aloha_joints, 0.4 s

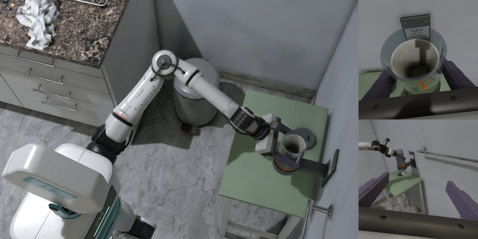R joints 34 48 33 132 -70 88 18, 359 -218 442, 54 81 -21, 76 -58 -28, 128. L joints -32 115 27 96 -102 39 45, 625 481 266, 76 13 -64, 17 -99 0, 84. Torso joints 277. Base. Camera 563 -213 1782, -21 39 -90, 91 40 -4
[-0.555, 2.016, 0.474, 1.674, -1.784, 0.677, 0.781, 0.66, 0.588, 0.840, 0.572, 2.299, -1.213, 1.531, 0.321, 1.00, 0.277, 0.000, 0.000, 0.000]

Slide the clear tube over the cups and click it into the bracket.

[-0.612, 2.014, 0.457, 1.676, -1.848, 0.621, 0.841, 0.60, 0.591, 0.842, 0.557, 2.296, -1.220, 1.526, 0.319, 1.00, 0.276, 0.000, 0.000, 0.000]
